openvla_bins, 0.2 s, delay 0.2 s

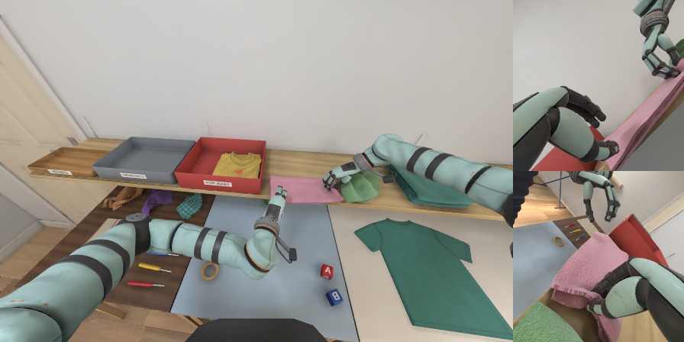R 272 63 613, -11 75 66, -99 -13 -2, 2, tips 11 35 105, 16 49 106, 4 50 105. L 78 94 544, 25 -2 97, -20 98 7, 30, tips 12 -18 105, 18 -61 105, 4 -61 105. Base. Head 0 40. Camera 793, 0 -76 -65

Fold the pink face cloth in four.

128 127 127 128 128 128 0 128 128 128 128 128 128 128 128 128 128 128 128 128 128 128 96 128 128 128 128 128 128 128 128 128 128 128 128 128 128
